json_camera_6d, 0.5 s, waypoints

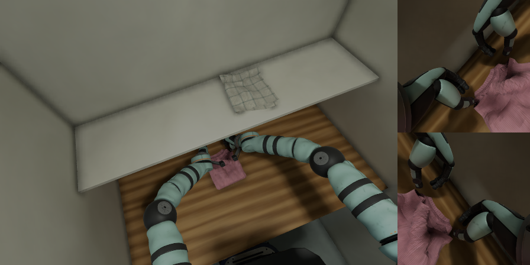R 147 70 1041, 4 52 86, -59 -68 44, 18, tips 13 24 104, 18 55 105, 3 55 105. L 39 118 1027, 19 46 87, 19 85 -49, 19, tips 13 -24 105, 18 -55 105, 3 -55 105. Base. Camera 1003, -11 -51 -85
{"right": {"position": [0.147, 0.070, 1.041], "rotation": [-0.808, 0.521, -0.274, -0.587, -0.681, 0.438], "gripper": 0.018, "thumb": [0.013, 0.024, 0.104], "index": [0.018, 0.055, 0.105], "middle": [0.003, 0.055, 0.105]}, "left": {"position": [0.039, 0.118, 1.027], "rotation": [0.964, -0.254, -0.073, 0.187, 0.850, -0.493], "gripper": 0.019, "thumb": [0.013, -0.024, 0.105], "index": [0.018, -0.055, 0.105], "middle": [0.003, -0.055, 0.105]}, "base": [0.000, 0.000, 0.000]}

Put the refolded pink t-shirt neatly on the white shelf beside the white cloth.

{"right": {"position": [0.147, 0.068, 1.032], "rotation": [-0.808, 0.521, -0.275, -0.587, -0.679, 0.440], "gripper": 0.019, "thumb": [0.013, 0.024, 0.104], "index": [0.018, 0.055, 0.105], "middle": [0.004, 0.055, 0.105]}, "left": {"position": [0.039, 0.114, 1.018], "rotation": [0.964, -0.254, -0.073, 0.187, 0.849, -0.494], "gripper": 0.019, "thumb": [0.013, -0.023, 0.104], "index": [0.018, -0.055, 0.105], "middle": [0.003, -0.055, 0.105]}, "base": [0.000, 0.000, 0.000]}
